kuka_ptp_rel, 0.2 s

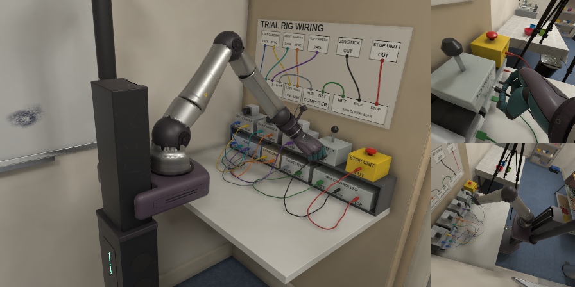R joints -10 46 -16 93 115 -30 -23, 659 -127 155, 51 -1 -86, -1 -100 0, 0, tips 19 36 106, 19 56 108, 7 45 62, -10 43 55, -22 42 51. Torso joints 723. Base. Camera -447 -806 683, 60 71 -36, 77 -64 4

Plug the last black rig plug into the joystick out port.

PTP_REL {A1 4.67, A2 0.33, A3 6.04, A4 -4.51, A5 6.39, A6 -6.78, A7 -12.77}
